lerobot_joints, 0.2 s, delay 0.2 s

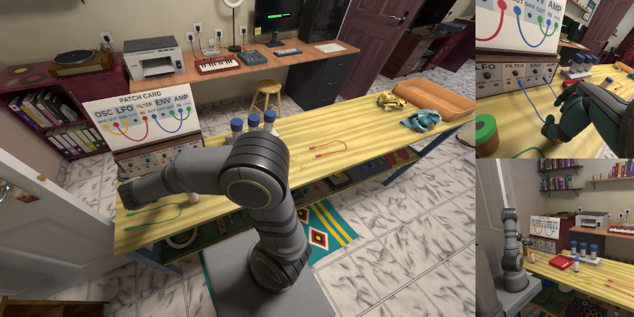R joints -25 14 28 116 -59 62 153, 412 232 137, 34 21 -92, 54 -84 0, 11, tips 14 23 90, 14 57 91, 6 36 62. Torso joints 521. Base. Camera 10 131 669, 59 -24 -77, -37 -93 0
{"j1.pos": -24.9, "j2.pos": 13.7, "j3.pos": 28.3, "j4.pos": 116.3, "j5.pos": -59.2, "j6.pos": 61.6, "j7.pos": 152.5, "grip.pos": 14, "thumb_x.pos": 14.4, "thumb_y.pos": 22.9, "thumb_z.pos": 90.3, "index_x.pos": 14.5, "index_y.pos": 56.6, "index_z.pos": 91.4, "middle_x.pos": 5.6, "middle_y.pos": 36.2, "middle_z.pos": 62.0, "t1.pos": 521.4, "forward.pos": 0.0, "left.pos": 0.0, "turn_left.pos": 0.0}

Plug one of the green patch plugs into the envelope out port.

{"j1.pos": -31.9, "j2.pos": 18.1, "j3.pos": 32.9, "j4.pos": 113.0, "j5.pos": -63.8, "j6.pos": 58.6, "j7.pos": 148.2, "grip.pos": 14, "thumb_x.pos": 13.9, "thumb_y.pos": 23.6, "thumb_z.pos": 90.3, "index_x.pos": 14.5, "index_y.pos": 56.7, "index_z.pos": 91.4, "middle_x.pos": 5.7, "middle_y.pos": 36.2, "middle_z.pos": 62.1, "t1.pos": 521.4, "forward.pos": 0.0, "left.pos": 0.0, "turn_left.pos": 0.0}
